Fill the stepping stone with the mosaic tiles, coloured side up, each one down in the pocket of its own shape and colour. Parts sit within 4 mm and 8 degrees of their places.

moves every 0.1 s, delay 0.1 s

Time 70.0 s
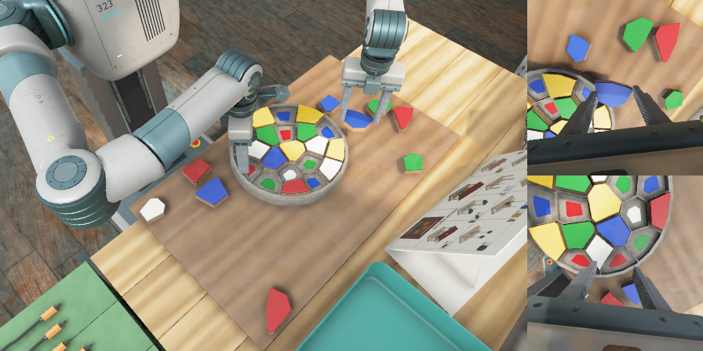C558 R488695385500600500506500400072e429630326 L559692413500600500598499478072e564630498

R457508463500452500500 L461502498501536501500
R463511468500458500500 L466504498501532501500
R473512477500469501500 L475504499500523501500
R482511486499480501500 L483504500500515500500
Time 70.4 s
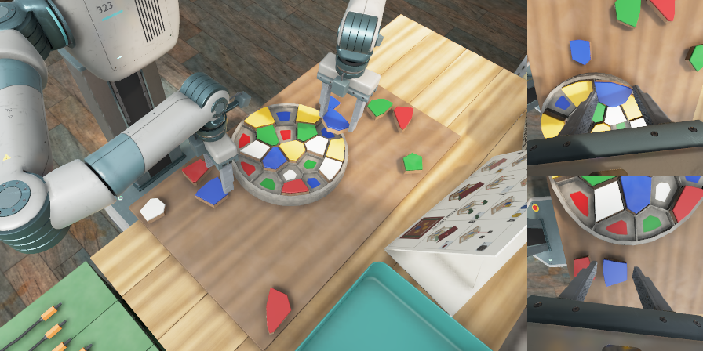C558 R474698372501600500558500419072e411632317 L546693412500600501580500440072e564630495

R491507494499490501500 L492502501
L497501501500503500500
R499500500500499500500
hold
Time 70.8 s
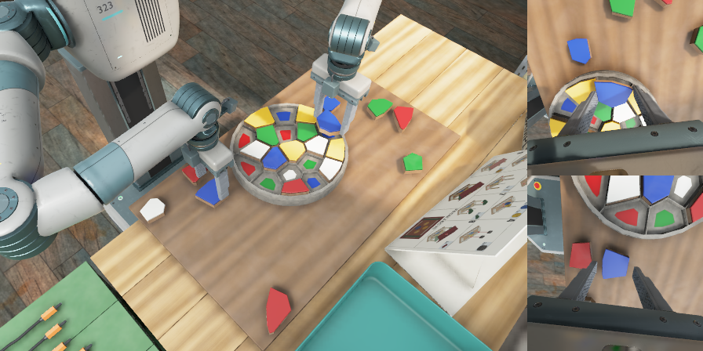C558 R471700370500600500568500427072e405634315 L543695412500600500573500432072e564631494

L499498500
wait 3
L500499501
hold
hold
